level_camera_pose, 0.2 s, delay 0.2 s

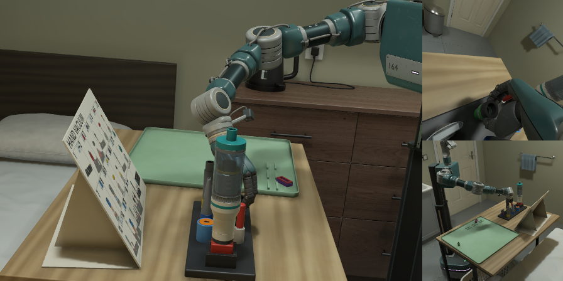R 98 533 1232, -1 100 1, 61 1 -79, 26, tips 14 24 124, 25 67 125, 7 65 125, -10 43 56, -22 42 50. Base. Camera 615, 2 31 95, 100 -7 0
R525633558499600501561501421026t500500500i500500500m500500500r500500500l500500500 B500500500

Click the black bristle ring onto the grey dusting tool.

R524635558499600501561502421013t503515497i498493498m500492497
